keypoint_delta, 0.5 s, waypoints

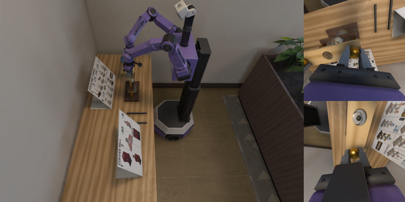R -146 1070 1249, 1 100 0, -94 1 -34, 29. L -141 1071 1069, 0 100 0, -37 0 -93, 29. Base. Camera 2109, 3 80 60, 100 -4 0

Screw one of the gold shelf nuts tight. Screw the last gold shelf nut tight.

R500500500481500457519500539 L500500500485500544520500456 B500500500
